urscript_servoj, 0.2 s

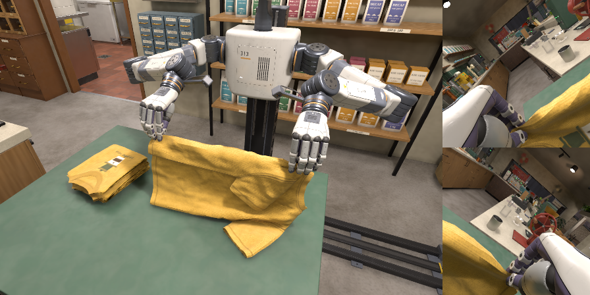R joints 82 38 -72 106 31 -77 66, 666 -125 215, 43 0 -90, 90 0 43, 0, tips 15 39 125, 22 51 126, 5 50 125, -13 47 122, -27 49 110. L joints 73 53 -60 108 37 -67 53, 666 248 214, 42 0 -91, -91 0 -42, 0, tips 16 -35 123, 21 -49 125, 3 -45 125, -12 -47 122, -27 -49 109. Torso joints 582. Base. Camera 1149 258 592, -76 -31 -58, -37 93 0
servoj([1.4299, 0.6582, -1.2566, 1.8510, 0.5375, -1.3467, 1.1551]) # right
rq_move(255) # right
set_thumb([0.015, 0.039, 0.125]) # right
set_index([0.022, 0.051, 0.126]) # right
set_middle([0.005, 0.050, 0.125]) # right
set_ring([-0.013, 0.047, 0.122]) # right
set_little([-0.027, 0.049, 0.110]) # right
servoj([1.2766, 0.9316, -1.0558, 1.8782, 0.6460, -1.1723, 0.9299]) # left
rq_move(255) # left
set_thumb([0.016, -0.035, 0.123]) # left
set_index([0.021, -0.049, 0.125]) # left
set_middle([0.003, -0.045, 0.125]) # left
set_ring([-0.012, -0.047, 0.122]) # left
set_little([-0.027, -0.049, 0.109]) # left
set_torso([0.582])
set_base([0.000, 0.000, 0.0000])

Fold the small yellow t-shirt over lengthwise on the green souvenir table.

servoj([1.3826, 0.6871, -1.2685, 1.9347, 0.4916, -1.3723, 1.2038]) # right
rq_move(254) # right
set_thumb([0.022, 0.086, 0.097]) # right
set_index([0.018, 0.023, 0.111]) # right
set_middle([0.005, 0.038, 0.119]) # right
set_ring([-0.013, 0.047, 0.121]) # right
set_little([-0.027, 0.050, 0.110]) # right
servoj([1.2175, 0.9788, -1.0573, 1.9626, 0.6037, -1.1687, 0.9839]) # left
set_thumb([0.021, -0.074, 0.101]) # left
set_index([0.018, -0.024, 0.111]) # left
set_middle([0.006, -0.034, 0.118]) # left
